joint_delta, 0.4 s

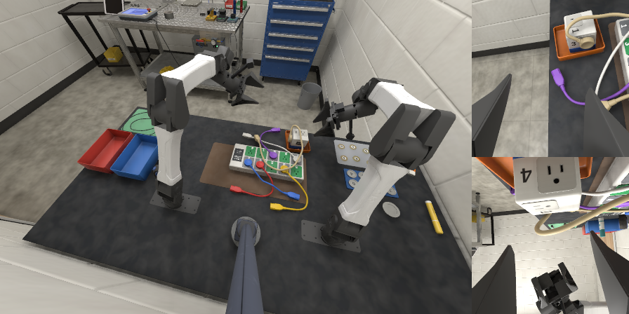R joints -6 30 74 81 35 -102, 467 -226 125, 3 82 -58, -100 -2 -9, 75. L joints 12 29 68 54 41 97, 493 45 238, 15 -81 -57, -91 11 -40, 73. Camera -91 15 633, 54 12 -83, 21 -98 0

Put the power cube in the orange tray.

R495501495512500490500
